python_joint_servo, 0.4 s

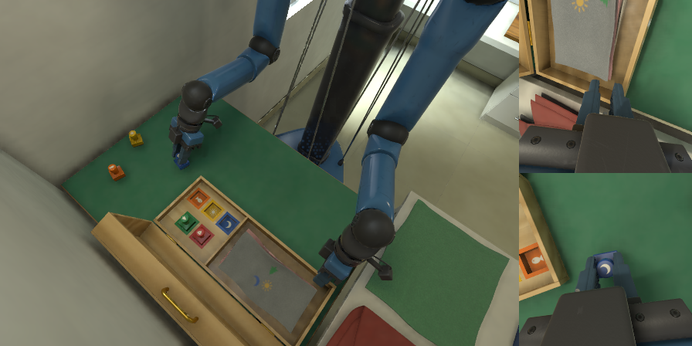R joints -5 4 103 -7 -82 16, 550 -206 73, 42 -9 -90, -21 -98 0, 22. L joints 15 12 98 5 -89 -104, 569 323 93, 37 0 -93, -93 1 -37, 18. Torso joints 674. Base. Camera 757 223 804, -39 -25 -89, -63 78 6
right.servo_j([-0.081, 0.069, 1.801, -0.126, -1.439, 0.281])
right.gripper.move(0.022)
left.servo_j([0.257, 0.205, 1.715, 0.094, -1.556, -1.820])
left.gripper.move(0.018)
torso.move(0.674)
base.move(0.000, 0.000, 0.000)

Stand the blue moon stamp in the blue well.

right.servo_j([-0.198, 0.140, 1.827, -0.160, -1.552, 0.340])
right.gripper.move(0.000)
left.servo_j([0.258, 0.206, 1.713, 0.095, -1.555, -1.820])
